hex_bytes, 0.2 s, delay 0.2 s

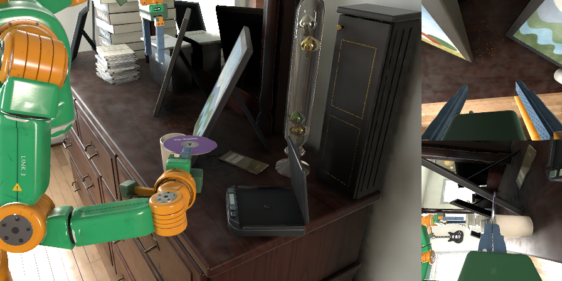R -50 385 671, 6 13 99, -4 99 -13, 0. L -160 280 1058, 0 100 0, 51 0 -86, 80. Camera 509, 0 47 89, 100 0 0

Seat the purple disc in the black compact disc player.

93781878C730959848FF9800800800800800800000
